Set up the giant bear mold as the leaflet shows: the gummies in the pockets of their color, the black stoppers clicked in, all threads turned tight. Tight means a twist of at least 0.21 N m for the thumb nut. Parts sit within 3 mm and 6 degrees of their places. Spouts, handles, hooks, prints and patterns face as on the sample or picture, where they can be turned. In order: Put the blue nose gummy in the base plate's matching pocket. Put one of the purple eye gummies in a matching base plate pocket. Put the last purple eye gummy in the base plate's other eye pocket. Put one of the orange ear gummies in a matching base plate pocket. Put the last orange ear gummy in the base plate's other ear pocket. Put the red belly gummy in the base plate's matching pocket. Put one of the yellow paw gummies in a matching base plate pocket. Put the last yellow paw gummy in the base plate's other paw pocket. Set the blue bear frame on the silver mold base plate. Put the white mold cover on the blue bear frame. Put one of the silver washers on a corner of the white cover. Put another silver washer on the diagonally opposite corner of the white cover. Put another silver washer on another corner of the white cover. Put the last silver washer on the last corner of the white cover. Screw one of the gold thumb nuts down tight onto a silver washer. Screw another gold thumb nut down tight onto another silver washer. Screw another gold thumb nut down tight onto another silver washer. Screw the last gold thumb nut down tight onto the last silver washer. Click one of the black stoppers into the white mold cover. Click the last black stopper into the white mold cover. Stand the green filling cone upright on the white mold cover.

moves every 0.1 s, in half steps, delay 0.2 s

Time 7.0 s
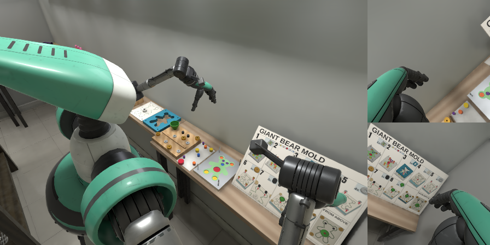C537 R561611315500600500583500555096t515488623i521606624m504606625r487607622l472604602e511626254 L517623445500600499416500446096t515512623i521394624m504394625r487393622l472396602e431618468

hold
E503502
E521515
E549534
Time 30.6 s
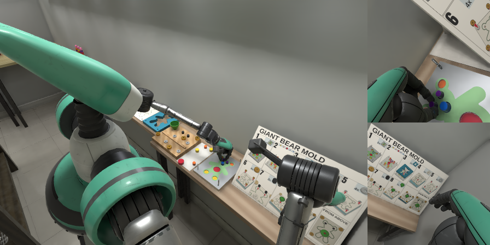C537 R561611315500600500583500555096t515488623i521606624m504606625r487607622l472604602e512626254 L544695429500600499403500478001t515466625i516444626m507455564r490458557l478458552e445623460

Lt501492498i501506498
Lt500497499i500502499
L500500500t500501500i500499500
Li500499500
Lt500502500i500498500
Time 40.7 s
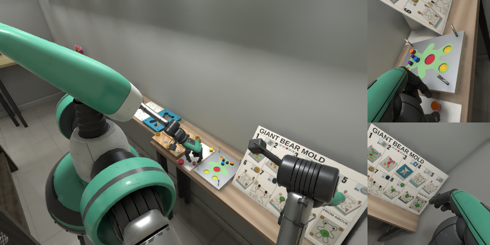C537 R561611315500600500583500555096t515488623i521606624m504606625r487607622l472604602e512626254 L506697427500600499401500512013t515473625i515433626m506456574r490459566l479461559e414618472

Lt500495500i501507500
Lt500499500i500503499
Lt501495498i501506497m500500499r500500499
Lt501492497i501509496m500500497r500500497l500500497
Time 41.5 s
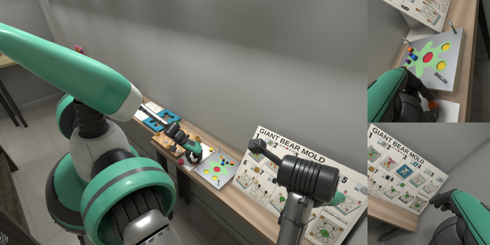C537 R561611315500600500583500555096t515488623i521606624m504606625r487607622l472604602e512626254 L506697427500600499401500512005t515469624i516441625m506456572r490460563l479461557e414618472

L513458502500508500500
L545456508500516500500i501508498m500500497r500500497l500500498
L578468516500522500500e567470497
L599484521500526500500
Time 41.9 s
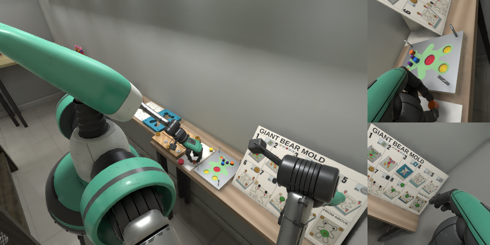C537 R561611315500600500583500555096t515488623i521606624m504606625r487607622l472604602e512626254 L509691427500600499402500518005t515468624i516441625m506456569r490460561l479461554e415615472

L606492523500526500500m500500497r500499498l500499499
L606498523500524500500
L602500522499522499500
L578510516500520497500
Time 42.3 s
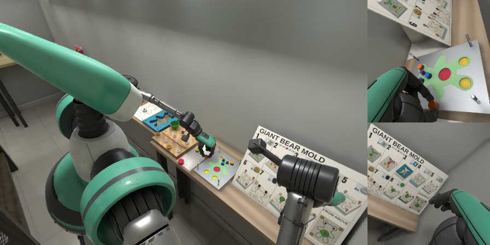C537 R561611315500600500583500555096t515488623i521606624m504606625r487607622l472604602e512626254 L527690431499600500406500533005t515468624i516441626m506456566r490459558l478460553e433612469

L550520511501516499500r500499499
L524518506501510499500
hold
hold
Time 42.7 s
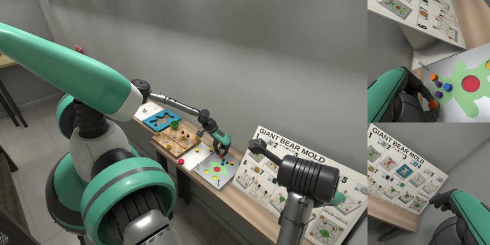C537 R561611315500600500583500555096t515488623i521606624m504606625r487607622l472604602e512626254 L542692434500600500410500545005t515468624i516441626m506456565r490458557l478459552e444616463

hold
hold
L500504500
L501510501
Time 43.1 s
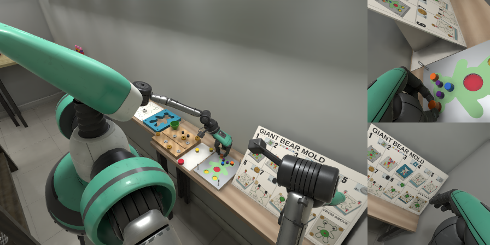C537 R561611315500600500583500555096t515488623i521606624m504606625r487607622l472604602e512626254 L542692434501600500411501545005t515468624i516441626m506456565r490458557l478459552e444617463

L500514500
L500512500
L500508500
hold
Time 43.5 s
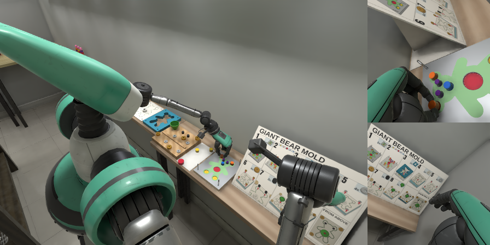C537 R561611315500600500583500555096t515488623i521606624m504606625r487607622l472604602e512626254 L542695434501600500411501545005t515468624i516441626m506456565r490458557l478459552e444618463

hold
Lt501496499i501504499
L500500500t500499500i500501500
Lt500501500i500499500
Lt500501500i500498500
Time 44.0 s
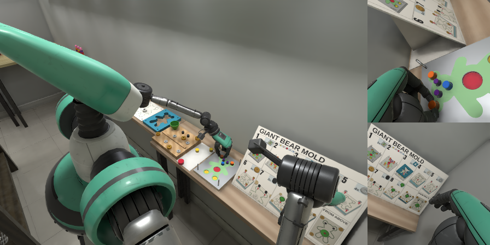C537 R561611315500600500583500555096t515488623i521606624m504606625r487607622l472604602e512626254 L543695434501600500411501545006t515469624i516441626m506456565r490458557l478459552e444618463

Lt500502500i499497500
Lt500503500i499496500
Lt500503500i499495500
Lt500502500i499495500
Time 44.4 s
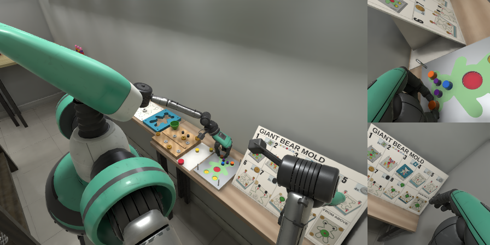C537 R561611315500600500583500555096t515488623i521606624m504606625r487607622l472604602e512626254 L542695434501600500411501545009t515472625i515439626m506456565r490458557l478459552e444618462

Lt500500499i499496500
Lt500499500
L500488500
L497466500
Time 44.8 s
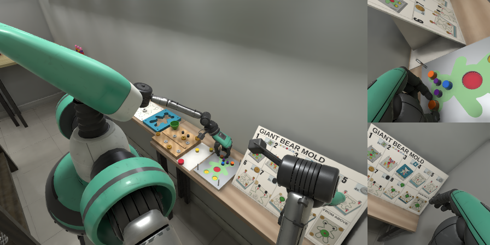C537 R561611315500600500583500555096t515488623i521606624m504606625r487607622l472604602e512626254 L542695434501600500411501545012t514473624i515435625m506456565r490458557l478459552e444618462

L479448497t500505500i500493500m500501504r500502503l500500502e478466520
L445448495t500509500i500490500m500501505r500502506e451458533
L415464495m500500504r500501506l501501505e427464538
L399482491499500501500i500496500m500500502r500501503e416476535
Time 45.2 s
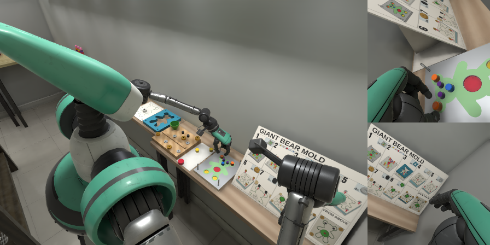C537 R561611315500600500583500555096t515488623i521606624m504606625r487607622l472604602e512626254 L538687434501600500411501545019t514476625i515429626m506457568r490460560l478459554e439612466

L393494491m500500505r500500502l501501504
L393500491r500500502
L393502491r500500502
L392502489r500500502l500500501
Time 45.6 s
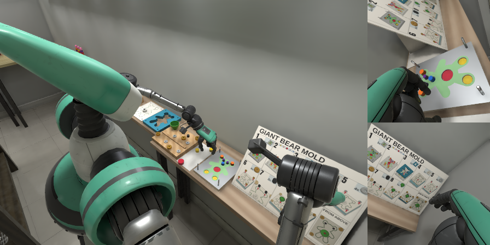C537 R561611315500600500583500555096t515488623i521606624m504606625r487607622l472604602e511626254 L514684432501600500411501545025t514481625i515425626m506457573r490460564l479461559e421609472

L394508490
L397520490
L418534492
L448546496
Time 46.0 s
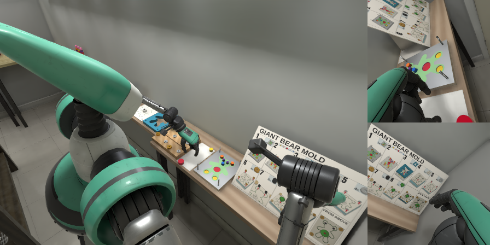C537 R561611315500600500583500555096t515488623i521606624m504606625r487607622l472604602e511626254 L496686430501600500411501545026t514482625i515425626m506457574r490460566l479461559e402608473

L477540499
L494522500e506502500
Le507496502
L500500500
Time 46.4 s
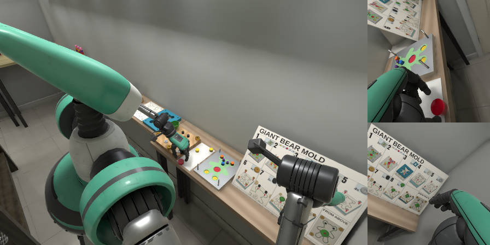C537 R561611315500600500583500555096t515488623i521606624m504606625r487607622l472604602e511626254 L489693430500600499411501545026t514482625i515425626m506457574r490460566l479461559e397610472

hold
hold
hold
L500514500
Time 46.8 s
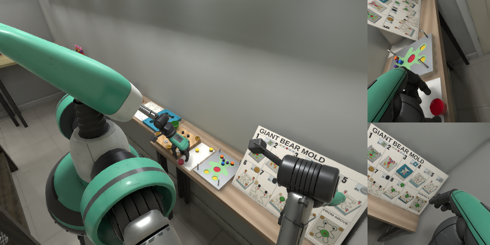C537 R561611315500600500583500555096t515488623i521606624m504606625r487607622l472604602e512626254 L489693430500600499411501545026t514482625i515425626m506457574r490460566l479461559e398609473

L500528500t500497500i500503500
L500526500t500494500i500506500
L500512500
Lt500495500i500506500
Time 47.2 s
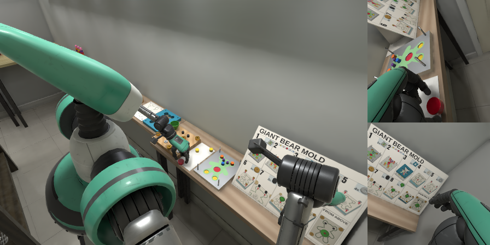C537 R561611315500600500583500555096t515488623i521606624m504606625r487607622l472604602e512626254 L489697430500600499411500545022t515479625i515427626m506457574r490460566l479461559e399611473

Lt500495500i500506500
L500500500t500495500i500506500
Lt500499500i500502500
Lt501495498i501506498m500500499r500499499l500500499
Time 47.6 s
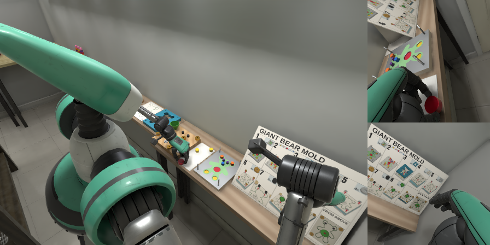C537 R561611315500600500583500555096t515488623i521606624m504606625r487607622l472604602e512626254 L489697430500600499411501545015t515474625i515432626m506457574r490460566l479461559e399611473

Lt501493498i501508498m500500497r500500497l500500497
Li501508498
L500494500t501491498i501508498m500500497r500500497
L501472499m500500497r500500497l501499498
L510448496m500500497r500500497l501499498
L538434488
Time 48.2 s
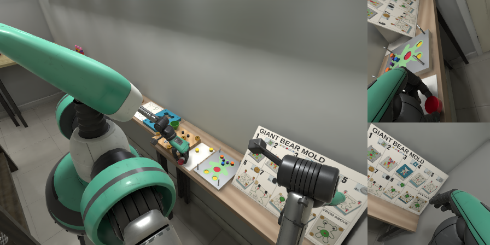C537 R561611315500600500583500555096t515488623i521606624m504606625r487607622l472604602e512626254 L489696430500600499411501545014t515474624i515433625m506457570r490460562l479460556e399610473

L568434477m500500497r500499497l500500498
L594452467e593492505
L607474464e613496498
L613490464m500499498r499499499l500499499
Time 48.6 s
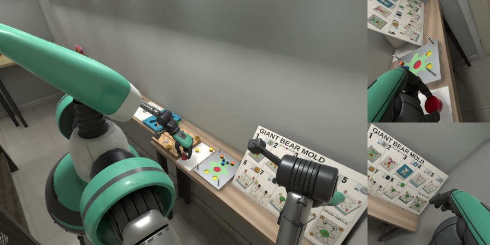C537 R560611315500600500583500555096t515488623i521606624m504606625r487607622l472604602e512626254 L498684427500600499411501545014t515474624i515433625m506456567r490460559l479460554e408608474

L611500463
L607512464
L598526466
L571544477
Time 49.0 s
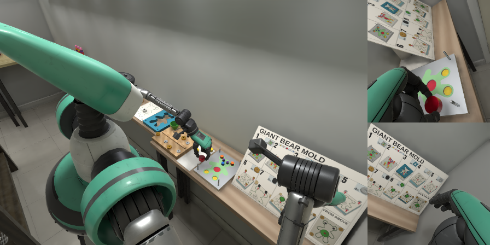C537 R561611315500600500583500555096t515488623i521606624m504606625r487607622l472604602e512626254 L520683419499600499411500545014t515474624i515433625m506456564r490459558l478459553e432610470

L540552488
L514540498
Le503502497
hold
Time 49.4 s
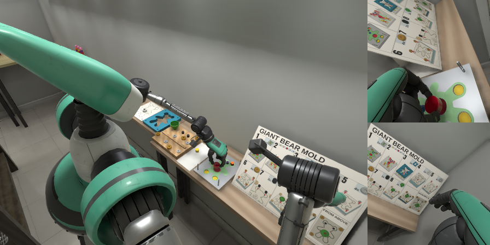C537 R561611315500600500583500555096t515488623i521606624m504606625r487607622l472604602e512626254 L533691415499600499411500545014t515474624i515433625m506455564r490459558l478459553e442615464

hold
hold
hold
L500506500
